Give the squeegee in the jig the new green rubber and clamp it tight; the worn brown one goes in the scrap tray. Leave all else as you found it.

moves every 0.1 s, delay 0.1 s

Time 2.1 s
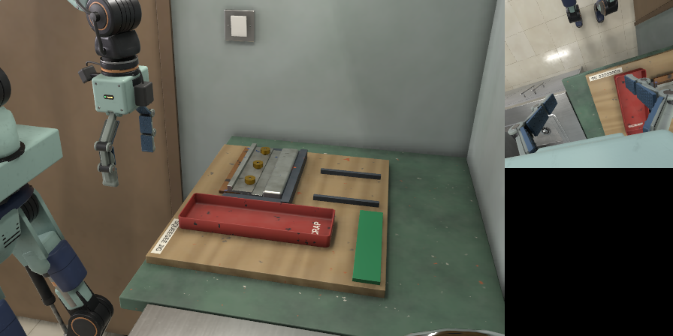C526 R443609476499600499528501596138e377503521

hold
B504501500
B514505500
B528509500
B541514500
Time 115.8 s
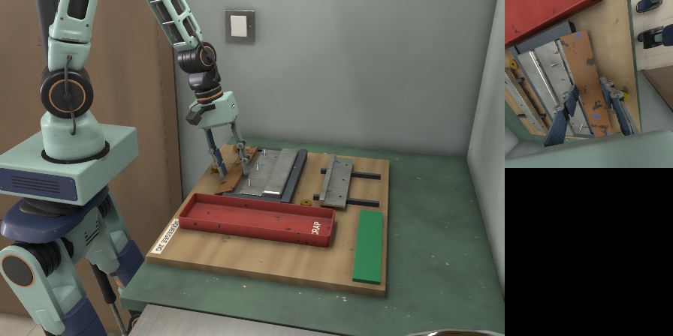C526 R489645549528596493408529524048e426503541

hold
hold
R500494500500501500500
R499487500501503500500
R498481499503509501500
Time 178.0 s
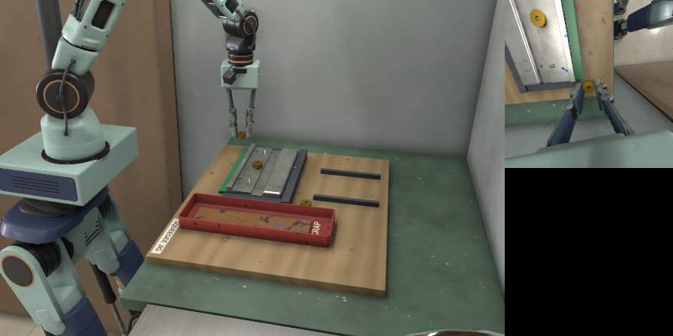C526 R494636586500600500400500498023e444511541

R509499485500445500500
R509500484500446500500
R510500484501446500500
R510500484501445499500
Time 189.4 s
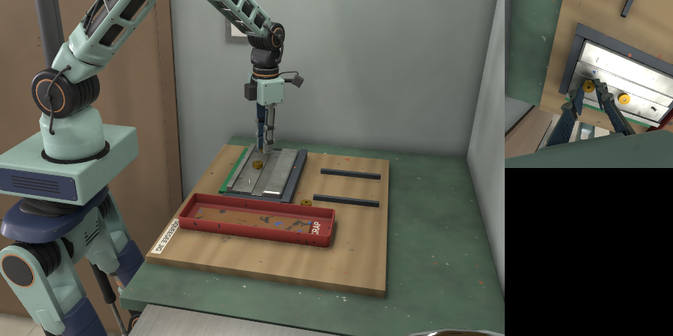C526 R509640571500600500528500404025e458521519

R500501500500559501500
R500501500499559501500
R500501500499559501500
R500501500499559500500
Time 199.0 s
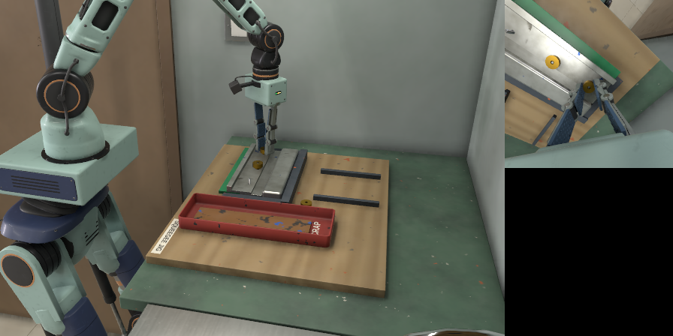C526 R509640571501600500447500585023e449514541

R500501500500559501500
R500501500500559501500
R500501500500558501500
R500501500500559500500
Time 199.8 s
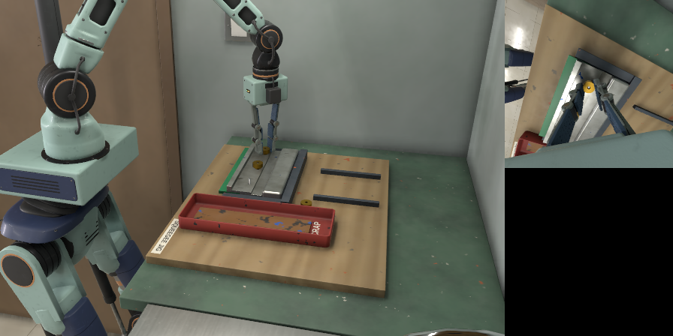C526 R509640571500600500594500534023e444513553

R500501500500558501500
R500501500500559501500
R500501500500558501500
R500501500500558501500
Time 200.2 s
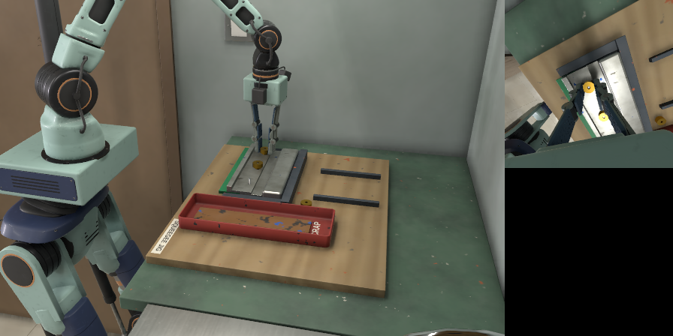C526 R509640571500600501587500450023e442514559

R500501500500559501500
R500501500500546501500
R500501500500522501500
hold
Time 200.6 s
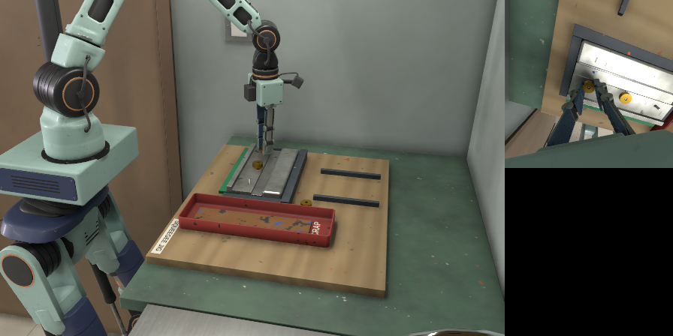C526 R509640571500600500530500405023e440515565

hold
R500501500500500500511
hold
hold
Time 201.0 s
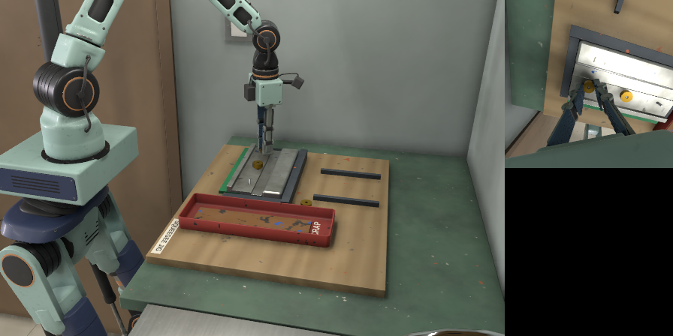C526 R509640571500600500528500404026e440516566

R500500500500499500500
R500500500500495500500
R500500500500475500500
R501500500500453500500
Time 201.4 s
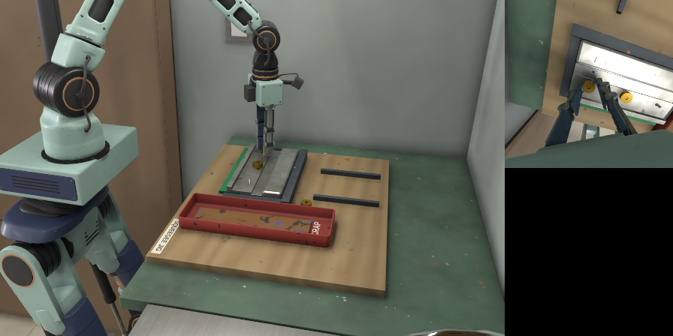C526 R509641571500600500536500407034e440516566

R501500500500443500500
R500500500500442499500
R499500500500442499500
R499499499500442500500
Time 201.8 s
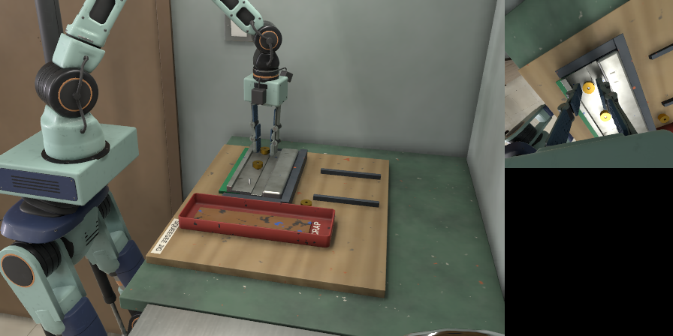C526 R509641571500600500594500465034e442514560

R500500500500442500500
R501500500500442500500
R500500500500442500500
R500500500500442500500
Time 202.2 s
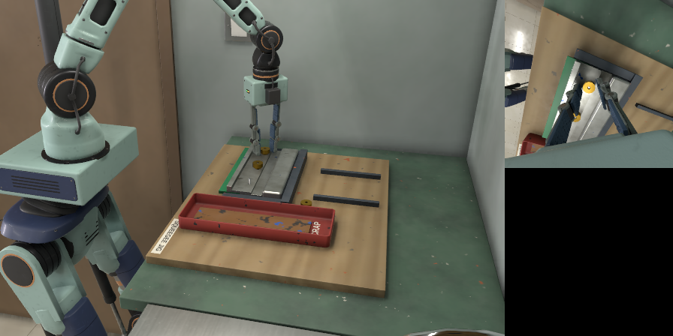C526 R509640571500600500586500551034e444514553

R500500500501443500500
R500500500501442499500
R500500500500441499500
R500499500500441500500
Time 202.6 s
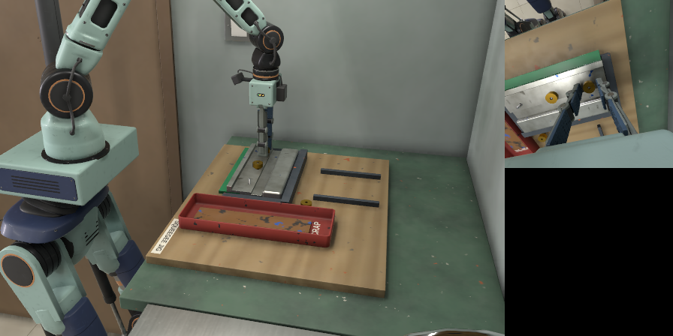C526 R509641571500600500517500599034e447513547

R500500500500441500500
R500500500500442500500
R500500500500442500500
R500500500500442499500
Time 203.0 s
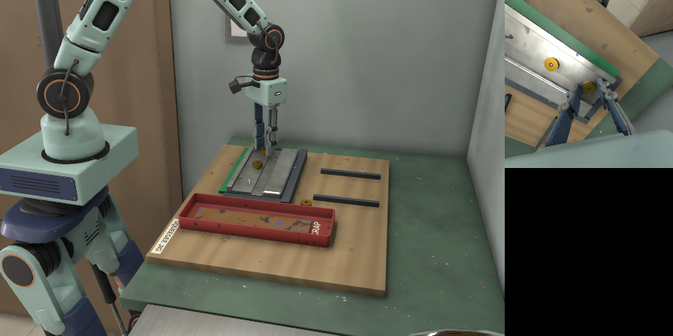C526 R509640571500600500434500575034e449514541

R500500499500442499500
R500500500500442500500
R500500500500442500500
R500500500501441500500
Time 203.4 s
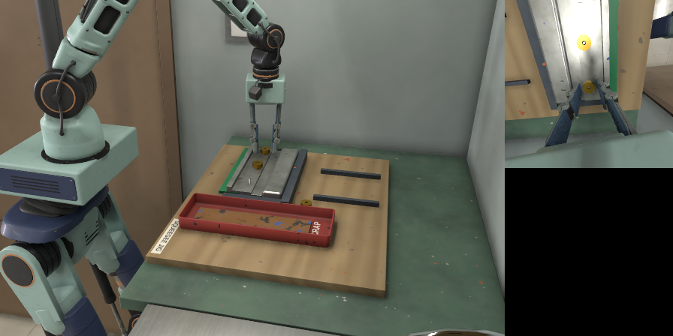C526 R509640571500600500400500496034e451515535

R500500500501442500500
R500500500500442500500
R500501500500442499500e506506487
R500500500501441499500
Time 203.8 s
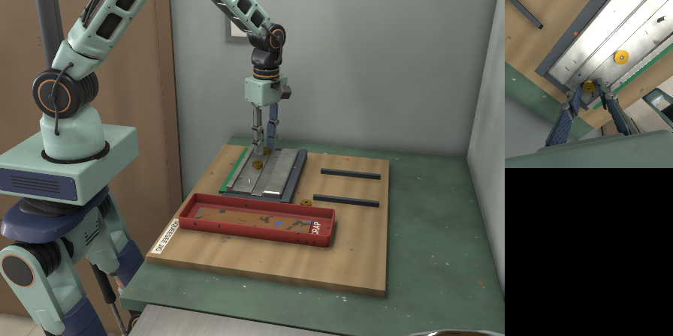C526 R509640571500600500440500420034e455517528

R499500500500442500500
R500500500500443500500
R500500500501442500500
R500500500501445499500
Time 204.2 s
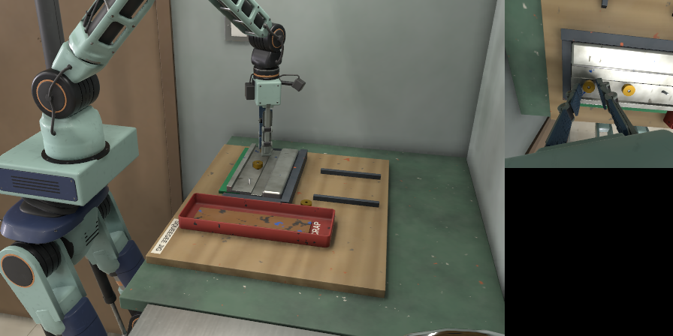C526 R509640571500600500523500403034e458521521

R500500499500466499500
R500500500500488500500
hold
hold
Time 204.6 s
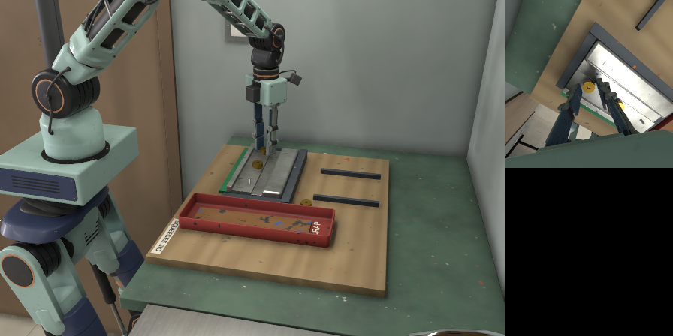C526 R509640571500600500561500420034e460524515

R500500500500500500481
hold
hold
hold
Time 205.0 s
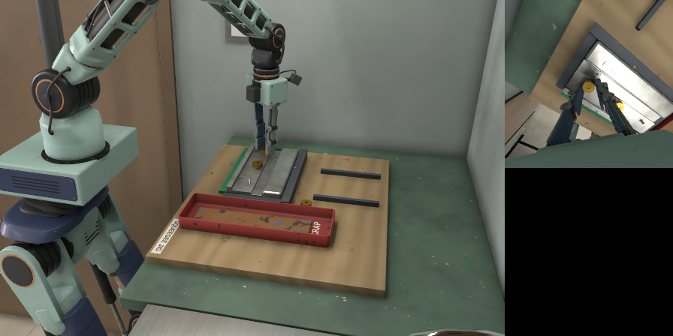C526 R509640571500600500561500421026e460524515

hold
hold
R500501500500505500500
R500501500500525500500
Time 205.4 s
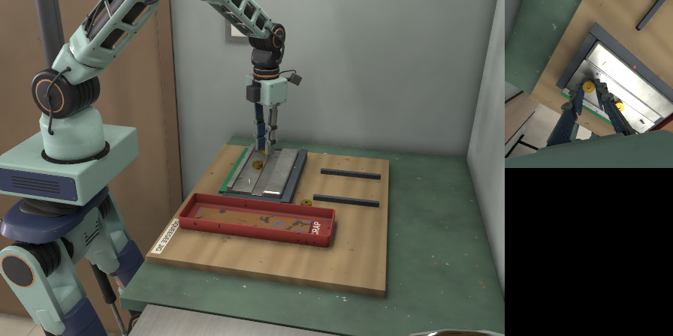C526 R509640571500600500560500420025e460524515

R500501500500546500500
R500501500499556501500
R500501500499557501500
R500502500500558501500
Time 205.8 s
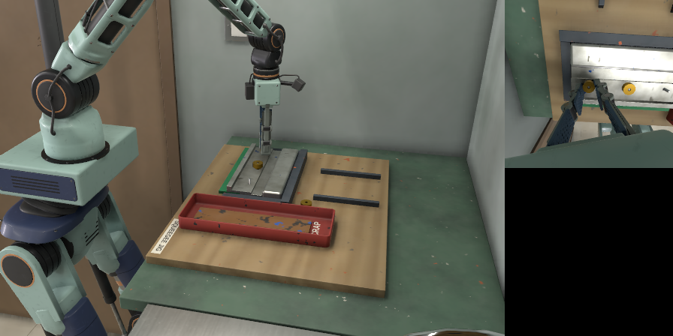C526 R509640571500600500497500400025e457521521

R500502500499558500500
R500502500499558501500
R500502500499558501500
R500502500499558501500
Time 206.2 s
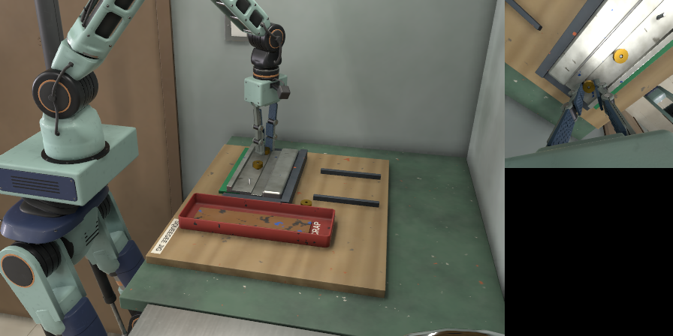C526 R509640571500600501421500438025e454517528

R500502500499558501500
R500502500499558501500
R500502500499558501500
R500502500500558501500
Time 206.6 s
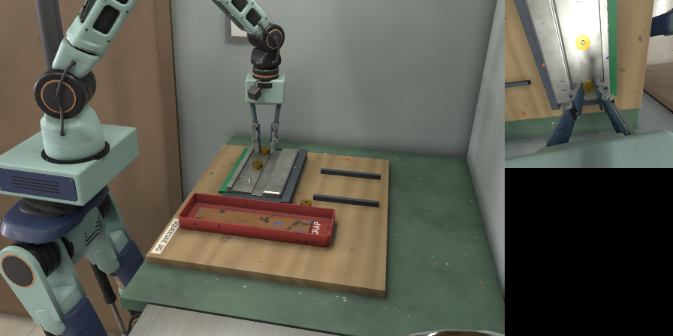C526 R509640571501600500402500520025e451515536

R500502500500558501500
R500502500500557501500
R500502500500557501500
R500502500500559501500
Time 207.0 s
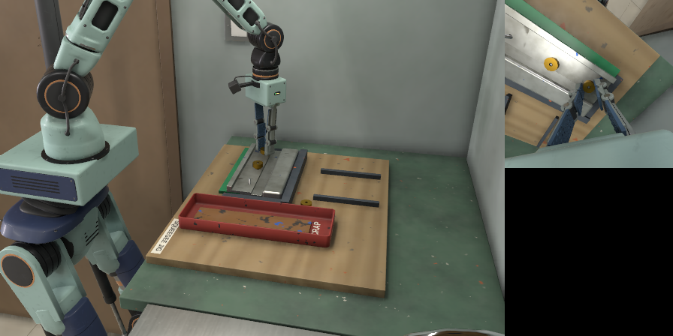C526 R509640571501600500452500588025e448514542

R500502500500558501500
R500502500500557501500
R500502500500558501500
R500502500500558501500
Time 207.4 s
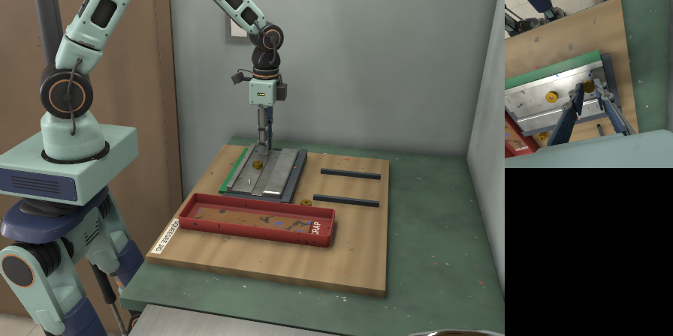C526 R509640571500600500537500593025e446513548

R500502500500557500500
R500502500500557500500
R500502500500554500500
R500502500500533500500
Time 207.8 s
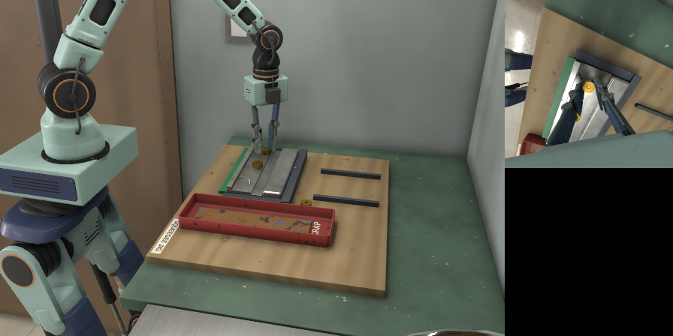C526 R509640571500600500595500532025e444514554

hold
R500502500500502500500
hold
R500502500500504500500
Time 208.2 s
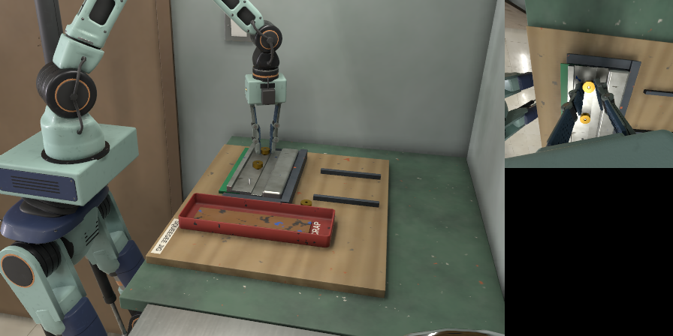C526 R509640571500600500599500512025e443514556

R500502500500522501500
R500502500500541501500
R500502500500550500500
R500501501499552500500
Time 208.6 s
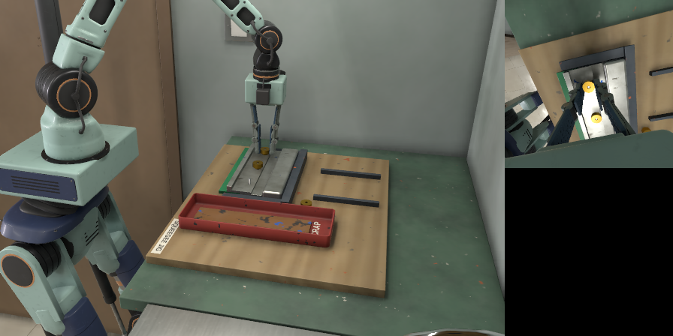C526 R509640571500600501596500471023e443514558

R500501501500553501500
R500501500500551501500
R500501500500532500500
R500501500500512500500
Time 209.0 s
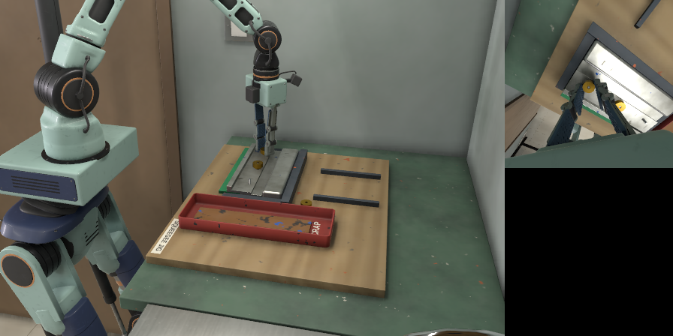C526 R509641571500600500553500415025e441515564

R500501500500503500500
hold
R500501500500500500510
R500501500500500500509
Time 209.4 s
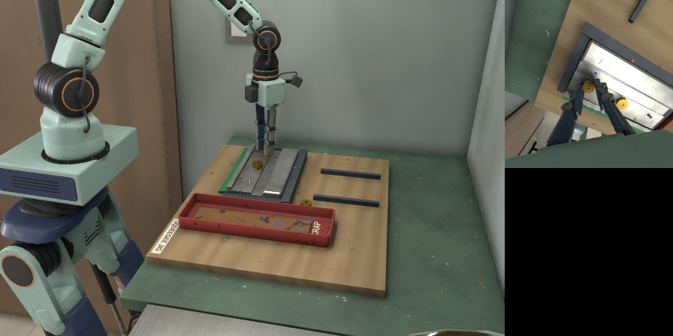C526 R509641571500600500549500413025e441516565

hold
hold
R500498500500498500500
R501492500500490500500
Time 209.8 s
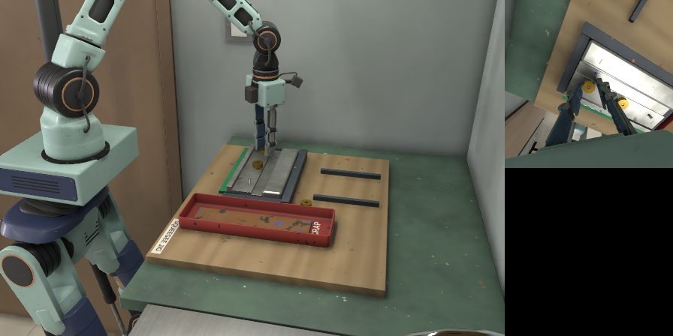C526 R509641571500600500549500413034e441516565

R501487498500482500504
R502489493500477500500
R505493486500473500500
R510497476500465500500
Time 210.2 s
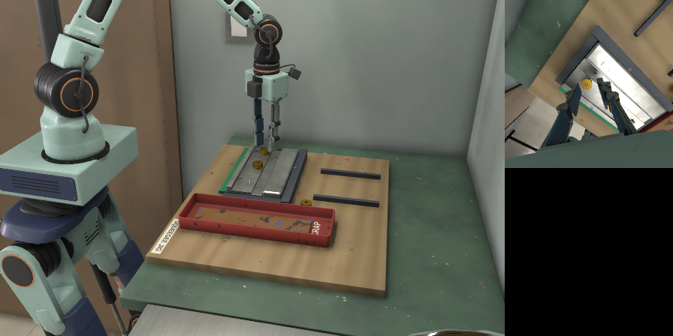C526 R510636569500600500572500430038e440514561

R513499468500457500500
R515500463500452499500
R516500462500450499500
R516500462500449499500
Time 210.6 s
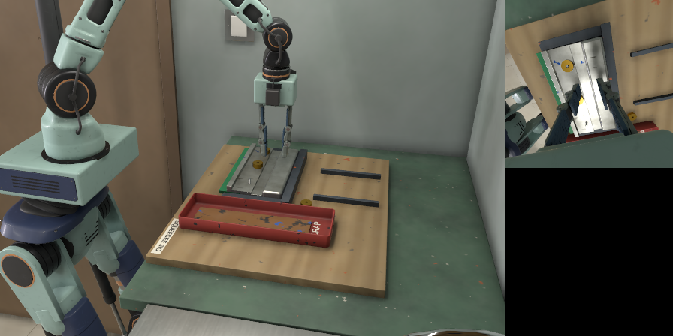C526 R515636555500600500599500488038e444513553

R515500462500449500500
R515500462500448500500
R515500462500448499500
R515500462500449499500
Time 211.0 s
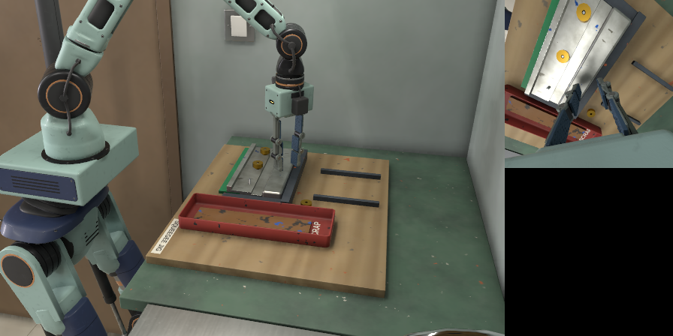C526 R522636538500600500579500561038e450515541

R515500462499449499500
R515501463499451499500
R513502467500454499500
R510507475500458500500
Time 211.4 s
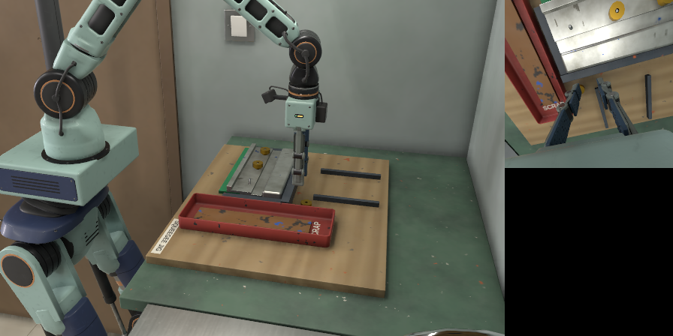C526 R528636521500600500517500599038e454517529

R507512482500462500500
R504515491500468499500
R502515497500475499500
R500510500499487500500
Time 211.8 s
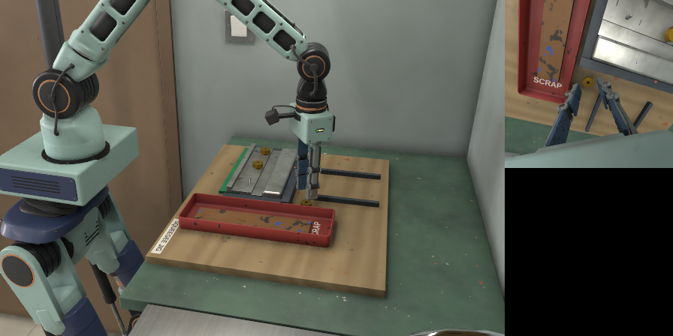C526 R530641515500600501464499593038e458521521

R500504500499496500500
R500500500
hold
hold
hold
